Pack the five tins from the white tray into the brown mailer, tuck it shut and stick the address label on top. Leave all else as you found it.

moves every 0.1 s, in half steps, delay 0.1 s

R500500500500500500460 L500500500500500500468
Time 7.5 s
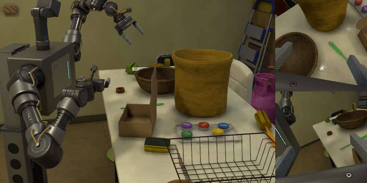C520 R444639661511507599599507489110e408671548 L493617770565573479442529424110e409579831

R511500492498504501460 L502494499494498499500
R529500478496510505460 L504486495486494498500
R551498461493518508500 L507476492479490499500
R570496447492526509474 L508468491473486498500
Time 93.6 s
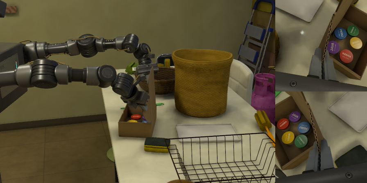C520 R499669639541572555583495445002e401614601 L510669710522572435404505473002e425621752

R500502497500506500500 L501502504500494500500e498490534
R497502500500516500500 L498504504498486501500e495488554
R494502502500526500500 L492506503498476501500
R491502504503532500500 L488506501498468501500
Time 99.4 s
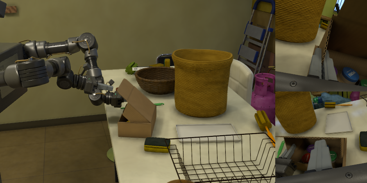C520 R463650662593531519520500402000e394608586 L492682702599504488488496401002e425620757

R572500558500484503500
R559522551500490500500
R527534535500494500500
R491542522e509524508
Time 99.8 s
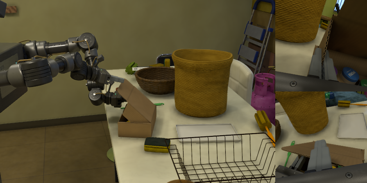C520 R476647674589534529531500405000e397610592 L492682703599504488488496401002e425620757

R472546509e504520499
R469552506e502524496
R481558502 L498506501
R493564500
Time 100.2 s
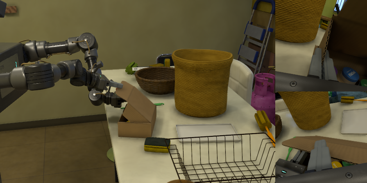C520 R472657677589534531533500405000e399616592 L492682703599503488488496401002e425620756

R507566500
R520562497
R526554495
R530544493
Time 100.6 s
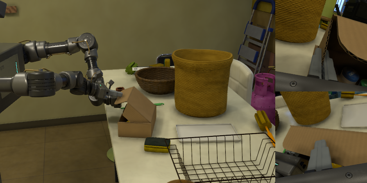C520 R473667677589534531533500405000e400623592 L492682703599503488488497401002e425620756

R516522495
R492494499
R477460503500500503500
R478430501499500506500e493442500
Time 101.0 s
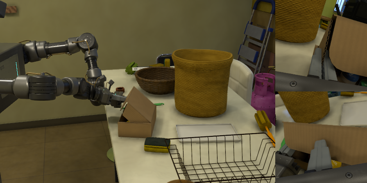C520 R475671676589534531533500406000e400625592 L492682703599503488488497401002e425620756

R499426498494496512500e493432508
R522448493490494523500
R538474487487492532500
R544488485487492535500
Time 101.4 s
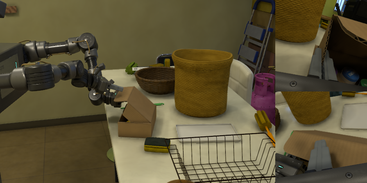C520 R474658676585542532535499406000e398614593 L492682703599504488488497401002e425620757

R545500483485490536500
R546510485485490536500
R548524484484490535500
R554542485484492535500
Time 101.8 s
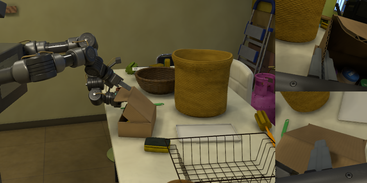C520 R483657673569565531542500409000e399607601 L492682703599504488488497401002e425620757

R551550484486494531500
R542550489488494527500
R534544489489494521500e511522627
R521534494491496514500e504520592
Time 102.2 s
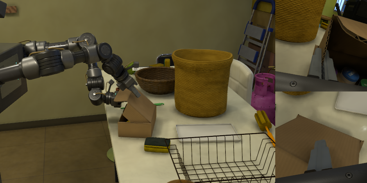C520 R493667670550582527547500412000e403609622 L492682703599504488488497401002e425620757

R503526498495500506500e502514536
R493520498
hold
hold
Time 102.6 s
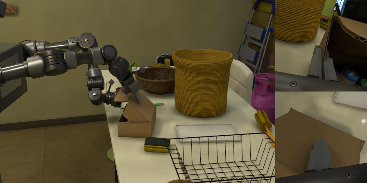C520 R495673669544586525548500412000e404612633 L492682703599504488488497401002e425620757

R499504498498500501500
hold
hold
L500500500500500500500
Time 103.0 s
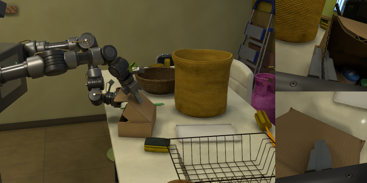C520 R495673669544586524549500413000e404612633 L492682703599504488488497401002e425620756

hold
hold
hold
L500500500500500500516
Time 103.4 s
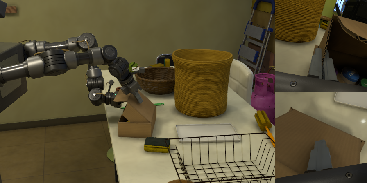C520 R495673669544586524549500413000e404612633 L492682703599503487488497401002e425620756

hold
hold
hold
L500500500500500503500
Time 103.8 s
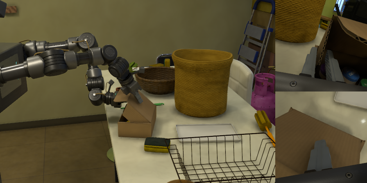C520 R495673669544586524549500413000e404612633 L492682703599503487488497401018e425619756

Le503516523
L500500500500498503500
Le501526522
Le502524516
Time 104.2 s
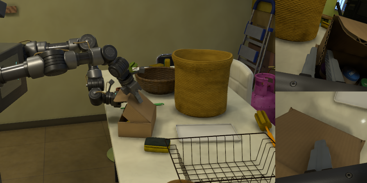C520 R495673669544587524548500413000e404612633 L492682703599505488489496401018e425622760

Le500528513
Le502530513
L500502497500502500500e500532513
Le498536514
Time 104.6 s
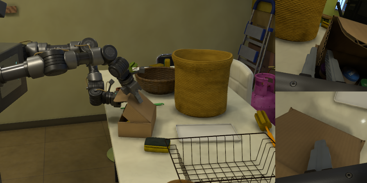C520 R495673669544586524549500413000e404612633 L492683702599506488488496401018e426630764

L500500500e499542516
Le496544515
Le495550516
Le493556518
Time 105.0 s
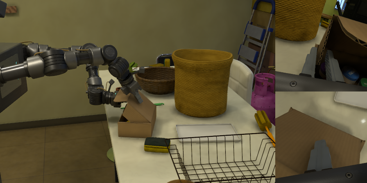C520 R495673669544587524549500413000e404612633 L492683703599506488488496401018e425637767

Le490560517
Le489562516
Le485564516
Le480572517
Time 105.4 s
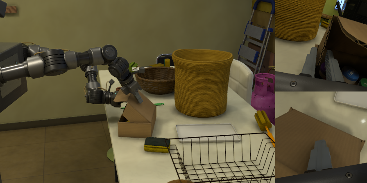C520 R495673669544587524549500413000e404612633 L492683702599506488488496401018e422652772

Le478572514
Le476570511
Le473570508
Le469572506
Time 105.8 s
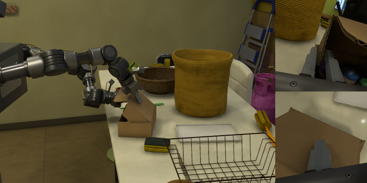C520 R495673669544587524549500413000e404612633 L492683703599506488488496401018e417667775

Le467572500
Le465570497
L484500502e472550496
L464502505
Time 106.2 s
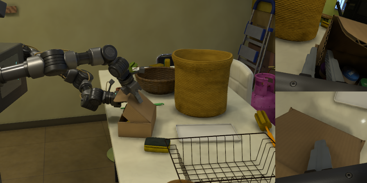C520 R495673669544587524549500413000e404612633 L491683703599506488488496401018e411680775

L439496506500502500500
L420490508502506503500e486520511
L420478510505516506500e479516539
L434468510507524510500
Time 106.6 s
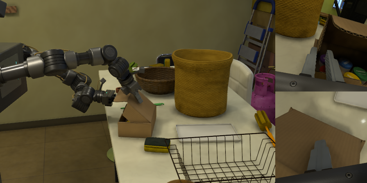C520 R495673669544586524549500413000e404612633 L478681704598508484484497401018e409682776

L449460506506528511500
L460458497506528511500
L469458489506526511482
L477460483506522511500e514390572
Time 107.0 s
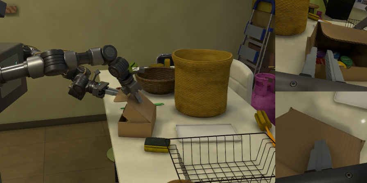C520 R495673669544586524548500413000e404612633 L468673704593515467466500406018e407676792

L486464481504520509500e520378553
L490466480504520509500e523374530
R500502497 L495462464506524511500e528368501
L503454448508528514500e532380476
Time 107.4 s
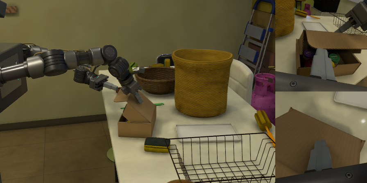C520 R495673669544586524548500413000e404612633 L465665700586521454453500412000e411653802

L514462429511528514500e536410455
L524478422511524514500e534446442
L524490429507518510500e526468445
L519496446505512506500e519482456
